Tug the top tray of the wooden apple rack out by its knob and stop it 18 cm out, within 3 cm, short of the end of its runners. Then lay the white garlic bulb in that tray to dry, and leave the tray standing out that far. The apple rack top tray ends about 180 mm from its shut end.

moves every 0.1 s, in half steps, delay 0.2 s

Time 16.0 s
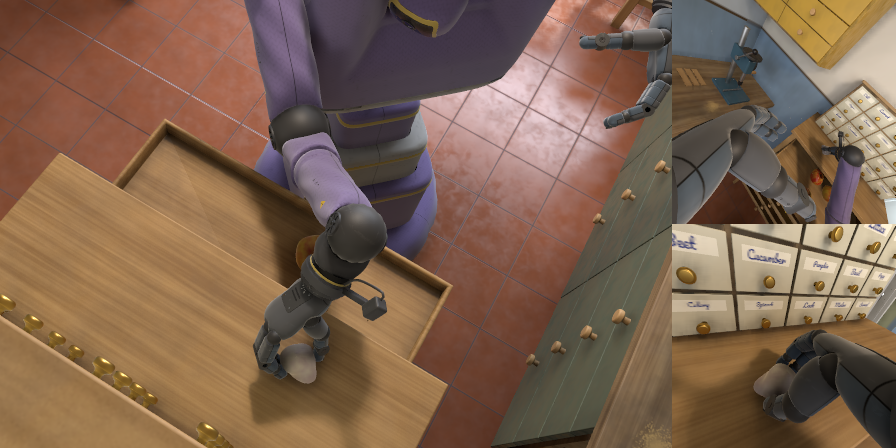C569 R508729285514587453405499470037t517513606i526566606m507566606e508736372 L599679363409532474464468588083t517511604i526408607m507408607e674713422

R500484506
hold
hold
hold
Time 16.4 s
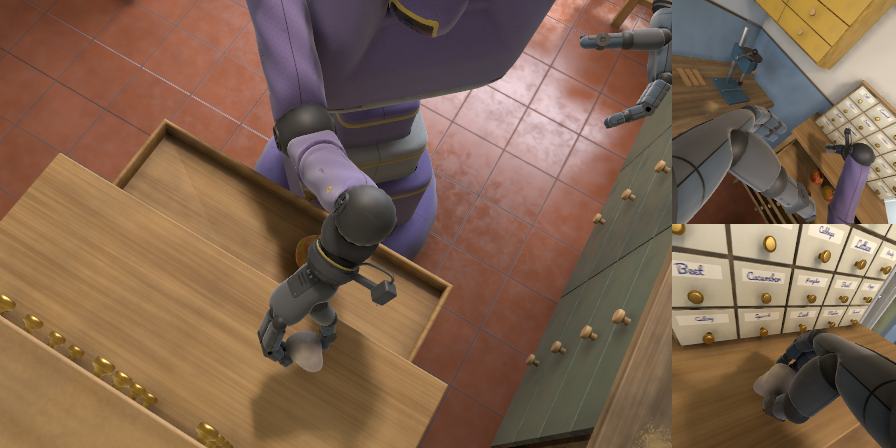C569 R510723287514587453405500470037t517513605i526566606m507566606e509734371 L599679363409532474464468588083t517511604i526408607m507408607e674713422

hold
R516496515502496501500e490502498
R536496529502492501500e488506502
R557496546502490501500e493510506
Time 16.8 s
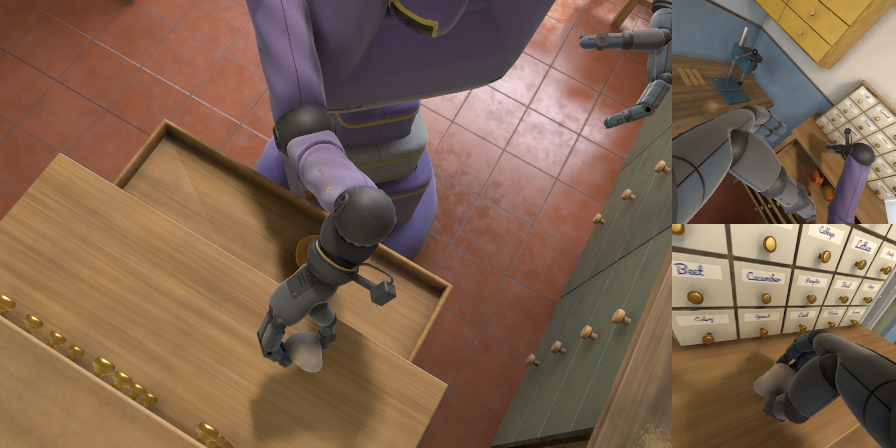C569 R510723287514587453405500470037t517513605i526566606m507566606e509734371 L599679363409532474464468588083t517511604i526408607m507408607e674713422

R571498556502488501500e505510510
R577502560503488499500e512510513
R579506561503486499500e528512522
R572524556504486501500e531522530
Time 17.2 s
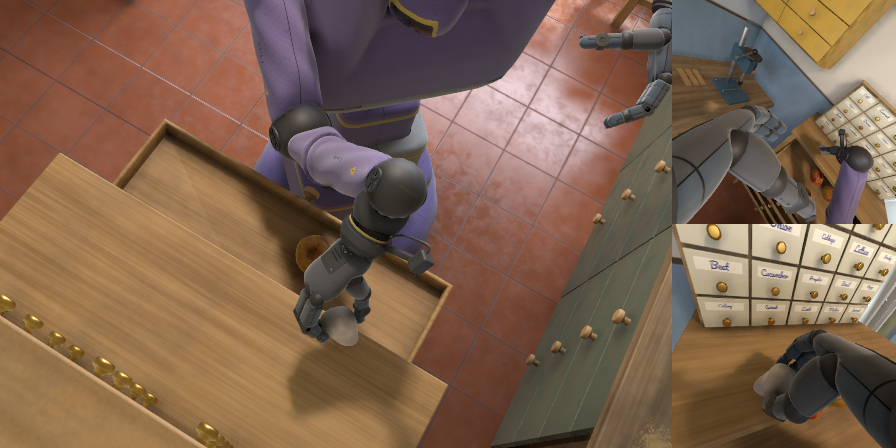C569 R523724296517588456407499462037t517513605i526566606m507566606e507737372 L599678363409532474464468588083t517511604i526408607m507408607e674713422

R564546551504488501500e517528533
R544568535e485532526
R524586520501496498500e469534524
R509598510e470536531
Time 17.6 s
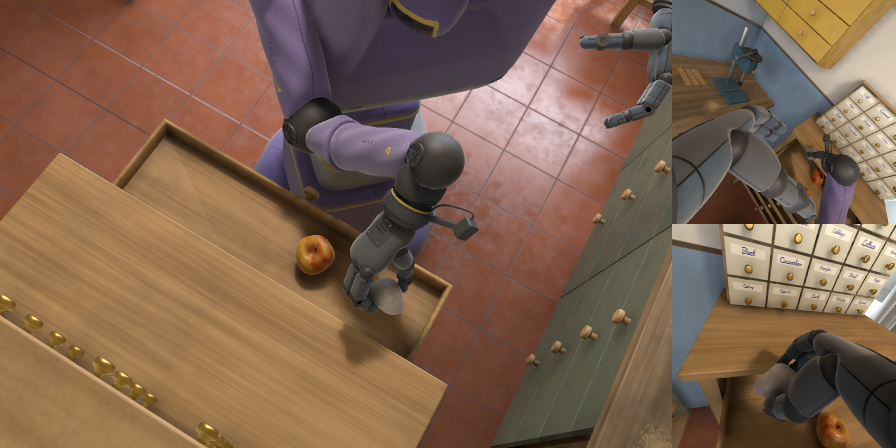C569 R539733308520589459411499454037t517513605i526566606m507566606e510743380 L600679363409532474464468588083t517511604i526408607m507408607e674713422

R500598504e479534537
R499592504e484530535
R497582503e486524529
R497562501t499519497e490516520
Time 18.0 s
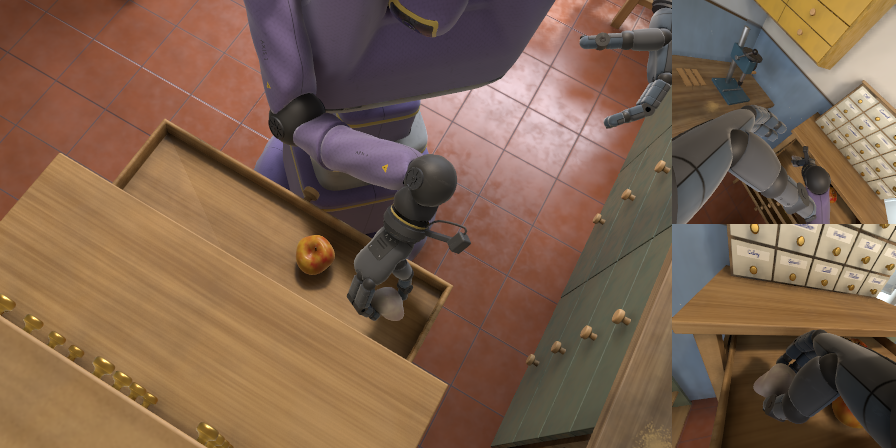C569 R541755309521589460412500453037t517513605i526566606m507566606e505751387 L599679363409532474464468588083t517511604i526408607m507408607e674713422

R497540501
R499526504
R499520504
R499510502
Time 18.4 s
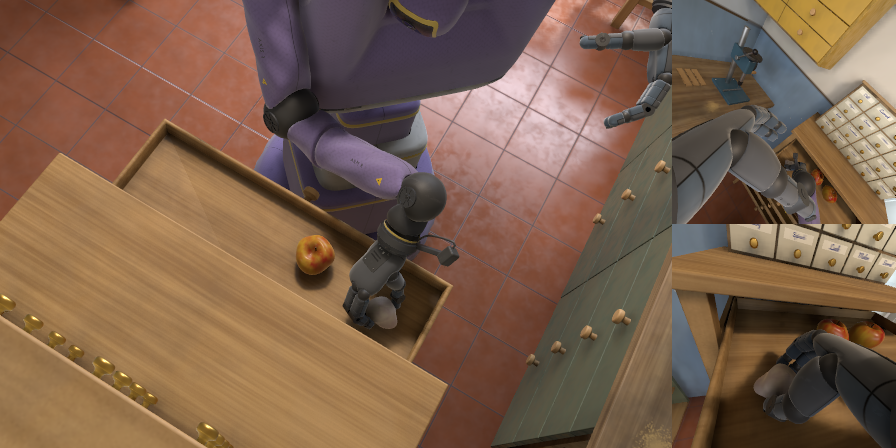C569 R540765309521589460412500453037t517513606i526566606m507566606e504753390 L599679363409532474464468588083t517511604i526408607m507408607e674713422

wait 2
Rt500515498i500490498m500494499
Rt500505500i500497500m500498500
Rt500499500i500501500m500501500
Rt500497500i500503500m500503500
Rt500495500i500505500m500505500
Rt500489500i500511500m500513500
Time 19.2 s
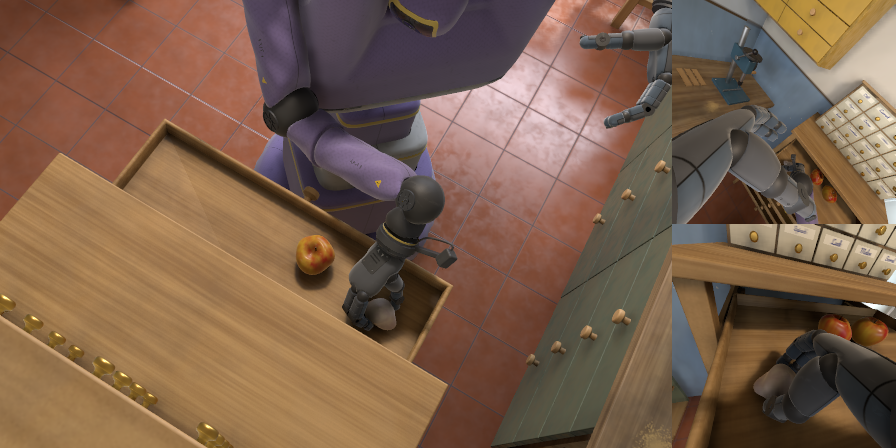C569 R540767309521589460412500453040t517511606i526567606m507567606e503754391 L599679363409532474464468588083t517511604i526408607m507408607e674713422

Rt500491500m500511500
R497498503t500494500m500507500
Rt500499500
hold
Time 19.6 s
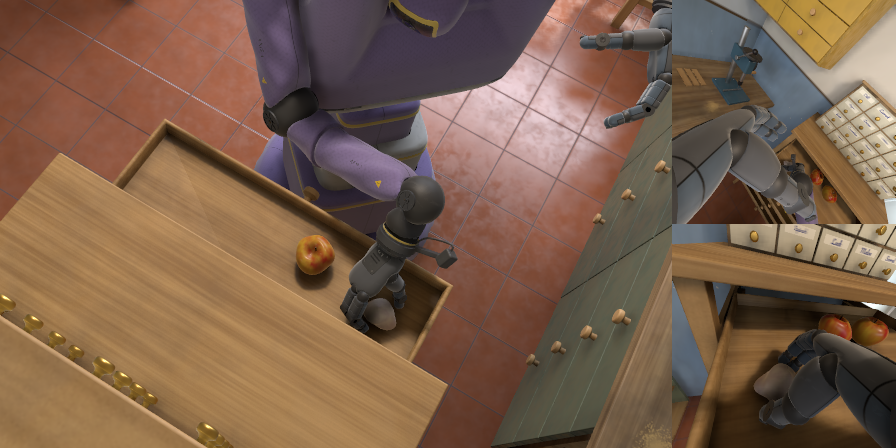C569 R541767309521589460412500453058t517503606i526576607m507576607e503754391 L599679363409532474464468588083t517511604i526408607m507408607e674713422

R497494503
R494480509
R489460517
R482436525
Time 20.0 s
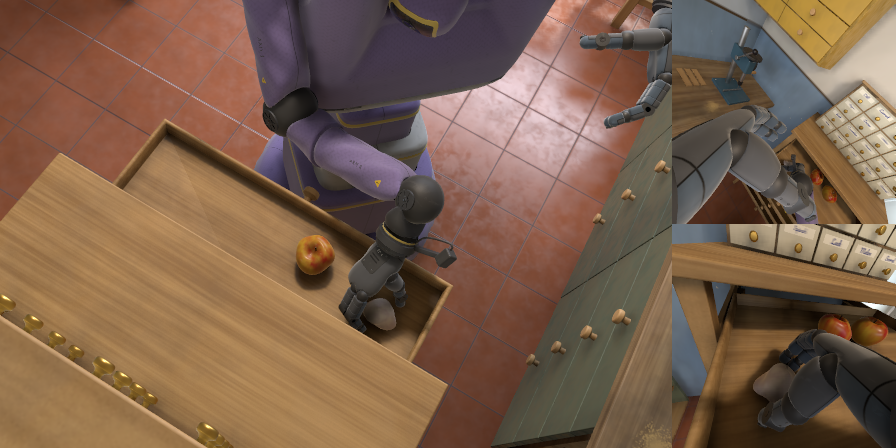C569 R540766310521589460412500453061t517501606i526578606m507578606e503754391 L599679363409532474464468588083t517511604i526408607m507408607e674713422

R476418529
R473410526e492484476
R470410521e502482473
R473422515e531488493
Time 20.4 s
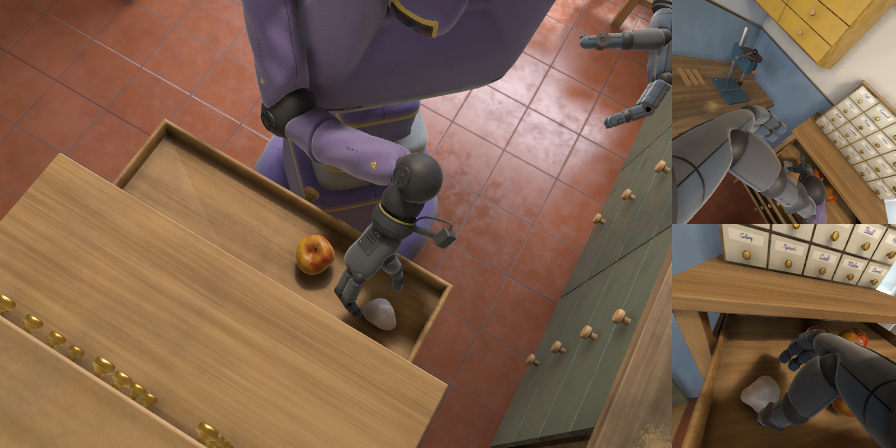C569 R537752315522589460412500453061t517502606i526578606m507578606e502753389 L599679363409532474464468588083t517511604i526408607m507408607e674713422

R480440512e550494509
R488466508e536496508
R494488504499502502500
hold
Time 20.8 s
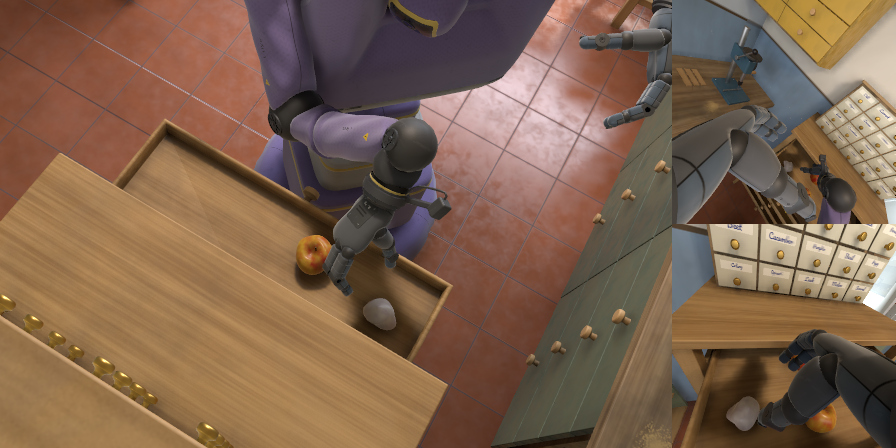C569 R532738317522589460412501453061t517502606i526578606m507578606e509751389 L599679363409532474464468588083t517511604i526408607m507408607e674713422

hold
hold
hold
hold
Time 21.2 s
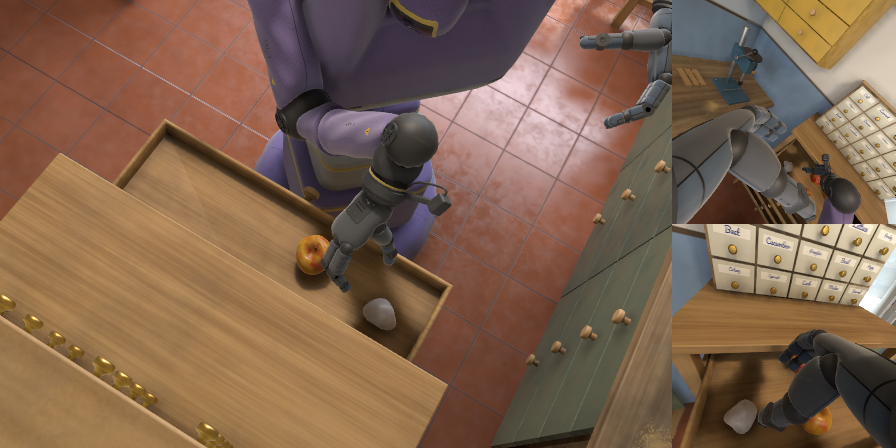C569 R532737317521589460411500454061t517502606i526578606m507578606e509751389 L599679363409532474464468588083t517511604i526408607m507408607e674713422

hold
hold
hold
hold
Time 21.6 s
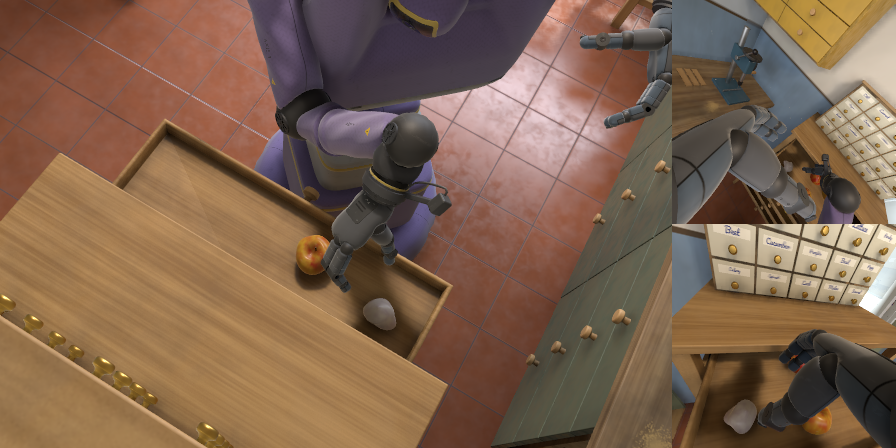C569 R532737317521589460411500454061t517502606i526578606m507578606e509751389 L599679363409532474464468588083t517511604i526408607m507408607e674713422

hold
hold
hold
hold
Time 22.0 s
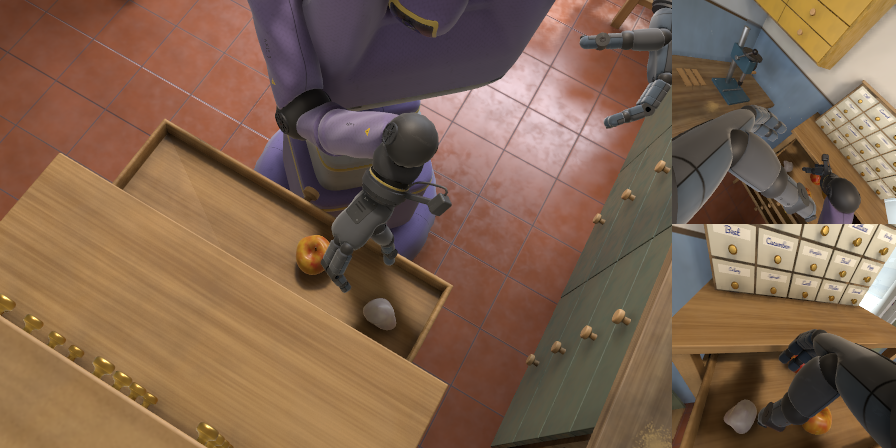C569 R532737317521589460411500454061t517502606i526578606m507578606e509751389 L599679363409532474464468588083t517511604i526408607m507408607e674713422

done
